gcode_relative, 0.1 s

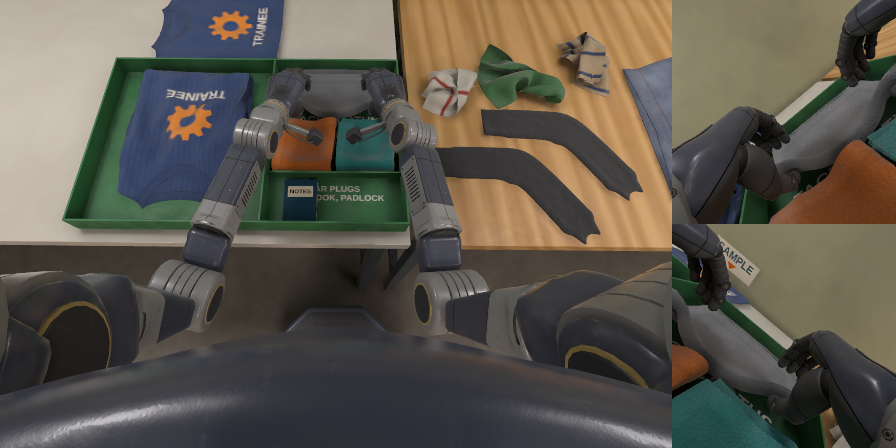R 655 -80 54, 52 13 -85, 82 19 53, 40, tips 15 19 124, 21 74 125, 4 74 125, -13 75 122, -27 76 110. L 655 80 54, 52 -14 -84, -82 21 -54, 39, tips 15 -20 124, 21 -74 125, 4 -74 125, -13 -75 122, -28 -76 110. Base. Head 0 69. Camera 90 0 683, 36 0 -93, 0 -100 0

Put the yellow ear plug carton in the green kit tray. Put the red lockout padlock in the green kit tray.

T1 G91 G1 X-2.1 Y-0.3 Z2.9 A0.0 B0.0 C0.0 S40.2
T2 G91 G1 X-3.2 Y-0.8 Z2.1 A0.0 B0.0 C0.0 S39.7
